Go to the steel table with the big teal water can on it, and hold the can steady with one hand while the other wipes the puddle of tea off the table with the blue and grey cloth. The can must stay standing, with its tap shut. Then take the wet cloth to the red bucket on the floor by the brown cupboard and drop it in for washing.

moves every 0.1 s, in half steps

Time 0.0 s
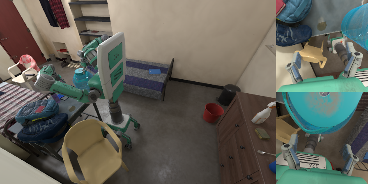C542 R340691566500600500534500594116e395622630 L284695502500600500534500594116e325629428

R503498500 L503496500
R493476490 L503478500
R479440471 L504450502
R463428450 L504430502
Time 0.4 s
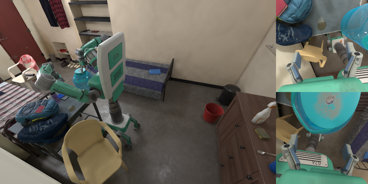C542 R337683562500600500534500594116e394620626 L284689502500600500534500594116e326628428

R452440436e456496434 L503426500
R460466447e458502449 L501444499
R480486475
L503494503
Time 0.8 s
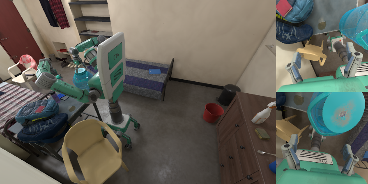C542 R330677553500600500534499594116e387619616 L284680502500600500534500594116e329625429

hold
hold
hold
hold
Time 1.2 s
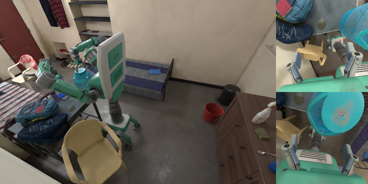C542 R330677554500600500534500594116e387620616 L284680502500600500534500594116e328625430

hold
hold
R504496502 L504496502
R506494503 L506494500
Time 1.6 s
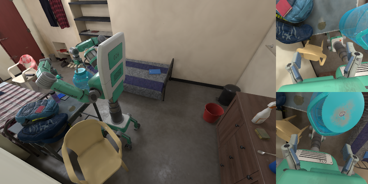C542 R330677554500600500534500594116e387619616 L284680502500600500534500594116e328625430

hold
L504494502
hold
hold
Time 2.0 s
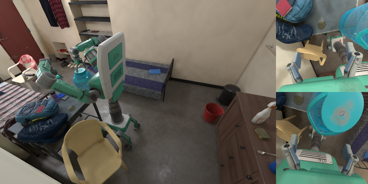C542 R330677554500600500534500594116e388619616 L285679502500600500534500594116e329625429

B501499499
B509494493
R504498502 B522486484
B533478476
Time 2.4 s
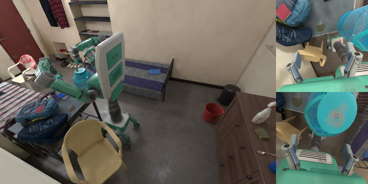C542 R327677560500600501537499593116e387619621 L280679510500600501537499593116e324625435

B537474473
B534476475
B524484483
hold
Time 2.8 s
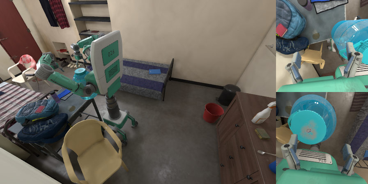C542 R322677583500600499543501590116e385619637 L271679535500600499543501590116e309625456

hold
hold
hold
hold
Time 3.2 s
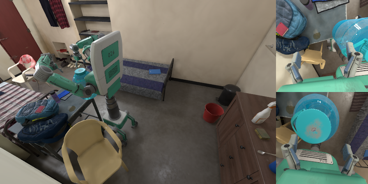C542 R321677577500600501543499590116e384619634 L271680530500600501543499590116e308625454

hold
hold
hold
hold
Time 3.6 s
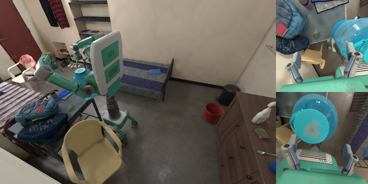C542 R322677579500600500543500590116e385619636 L271679532500600500543500590116e308625455

hold
R504498496500496500500 L481530518503502503500
R507500493500490500500 L463562537503504506500
R506502495500488500500 L454578548503506506500
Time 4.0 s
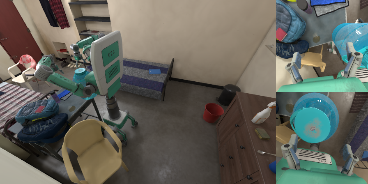C542 R322677578500600500539500592116e384619636 L266688536498600501545500589116e305627459

R506502495500488500500 L453576549504506507500e456528543
R510500493500488500500 L457576548505504509500e456532543
R510500493500488500500 L457574548505504509500
R510500493500488500500 L455574546504506507500
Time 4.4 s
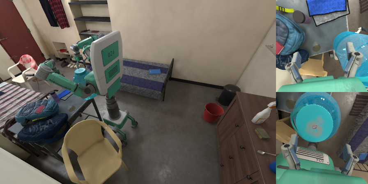C542 R323678576500600500530500595116e384620636 L256705546493600504548500588116e297632468

R509500495500488500500 L454576548504506507500
R507500493499488501500 L454576548505504509500
R507500493499488501500 L454574548505504509500e461548546
R509500495500488500500 L455574546507506507500
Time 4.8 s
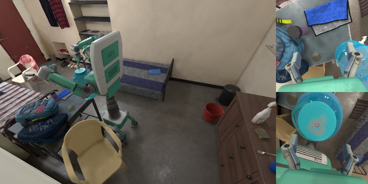C542 R324678575500600500522500598116e383620636 L245722556489599507551500586116e289640479

R507500493500488500500 L454576548507506507500
R507500493500490500500 L453576546505504509500
R510500493500490500500 L454574548505504509500
R510500493500488500500 L454574548505506509500
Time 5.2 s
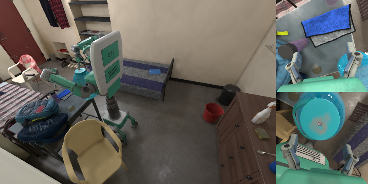C542 R325679573500600500513500599116e383620636 L235739566485598511555499584116e283652490

R507500493500488500500 L453574546505506509500
R507500493500488500500 L453574546505504509500e476578551
R509500495500488500500 L454574548505504509500e479586551
R509500495500488500500 L455576546504506507500
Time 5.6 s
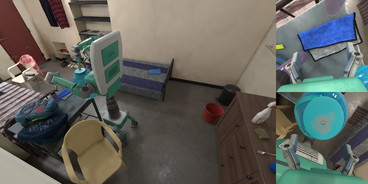C542 R326680572500600501504499600116e382621636 L225756576480597514558500582116e278667501

R509500495500490500500 L458570543504506507500
R506498495500494500500 L475542529
hold
L500492500
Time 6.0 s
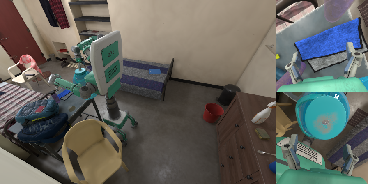C542 R327680571500600501500499600116e381621635 L220764581479596516560500580116e278678508

hold
R501502501 L500502500
R501522501e485512511 L500530500
R504542499 L499560501
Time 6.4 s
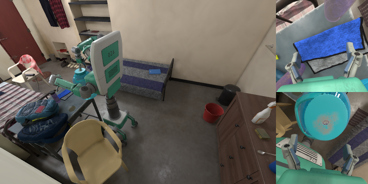C542 R327683571500600500500500600116e380622636 L220768581478596516560500580116e277680509

R503548500 L499576501
R503544500 L499572501
R504536499 L499554499
R504532499 L501536499
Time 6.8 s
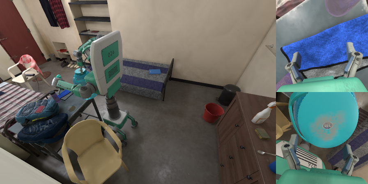C542 R327693571500600501501499600116e378623637 L219783581479596516560500580116e277691512

R503530500 L503526500
R503532500e483514508 L503522500501500501483
R503532500 L501512499
R503528500499500501486 L501502499499500501490
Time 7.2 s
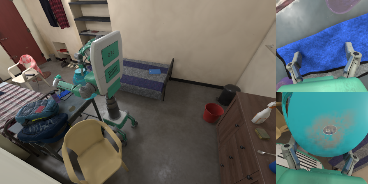C542 R327700571500600500501500600116e376625637 L218786581478596517559500580105e278694513

R503516500 L504494499500500500490
R501504501500500500472 L506498497500500500490
L503496497500500500490
L504494499500500500490
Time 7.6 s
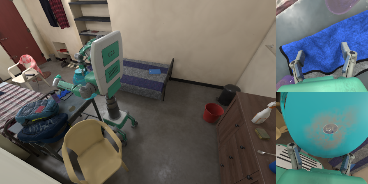C542 R328700571499600500501500600097e376625637 L219785581477596516560500580099e278693513

hold
L499496499
hold
L499498499500500500490
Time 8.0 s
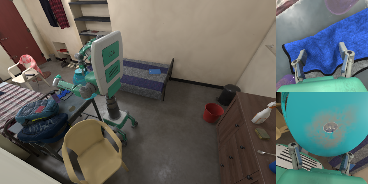C542 R328700571499600500501500600093e376625637 L219785581478596517560500580085e278693513

L500498500500500500490
L501500499500500500490
L501500499500500500490
L499500499500500500490
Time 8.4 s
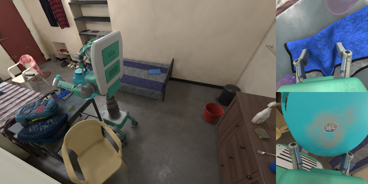C542 R328700571499600500501500600093e376625637 L219784581477596516560500580075e278693513

hold
L501500499500500500490
L501500499500500500490
L499502499500500500490
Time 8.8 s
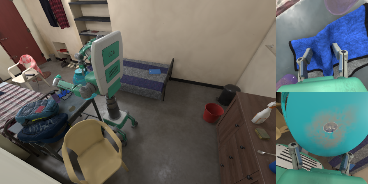C542 R328700571499600500501500600093e376625637 L219784581477596516560500580059e278693513

L499502499500500500490e497516497
L500502497500500500490e497512497
L500502497500500500490
L501502499500500500490
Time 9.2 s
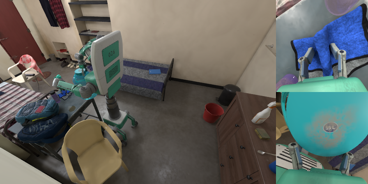C542 R328700571499600500501500600093e376625637 L219784581477596517559500580049e277693512

L501504499499500499490
L501502499500500497490
hold
L499502499500500500490
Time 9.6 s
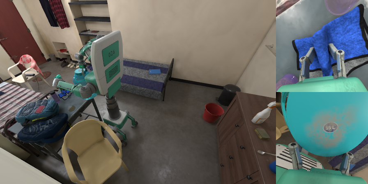C542 R328700571499600500501500600093e376625637 L219784581478596516559500580037e277693512

L500504500500500500490
L501504499500500500490
L501502499500500500490
L500502497500500500490
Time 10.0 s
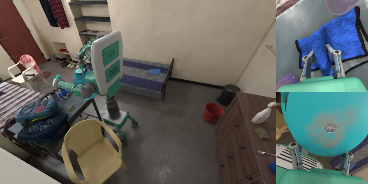C542 R328700571499600500501500600093e376625637 L219784581478596516559500581018e277693512

L499504499500500500490
hold
hold
L501502499
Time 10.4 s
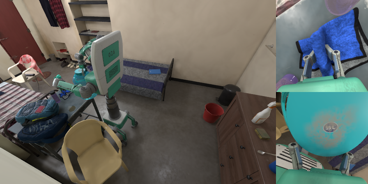C542 R328700571499600500501500600093e376625637 L219784581478596516559500581014e277693513

L501502499500500500493
L501504499500500500493
L501504499500500500494
L501504499501500499494
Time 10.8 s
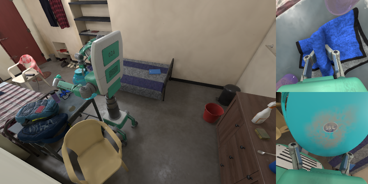C542 R328700571499600500501500600093e376625637 L219784581477596516559501581011e277693513

L500500497501500499494
L506472489
L512442484
L514422479
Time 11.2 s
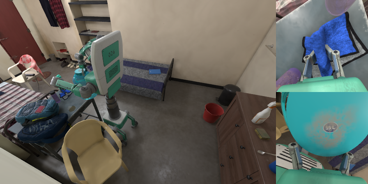C542 R328700571499600500501500600093e376625637 L221776579477596517559500581011e277686510

L517422477
L521430470e499438460
L527442459497500497500e501444453
L539458445497500494500
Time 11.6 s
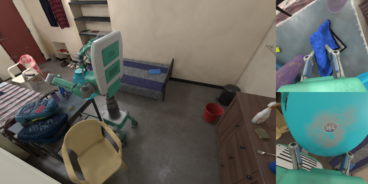C542 R328700571499600500501500600093e376625637 L226763572478596516559501581011e277671501

L548470431495500491500
L556482422493500490500
L560490415493500490500e506458435
L563492412493500490500e507462431
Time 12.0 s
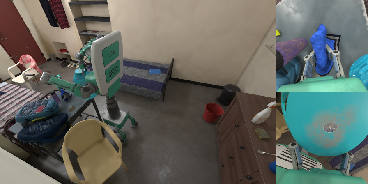C542 R328700571499600500501500600093e376625637 L238759555483598512559500581011e279659488

L565492411493500490500e511464433
L565494411493500490500e514468436
L565494411493500490500e516472434
L562492411492500488500
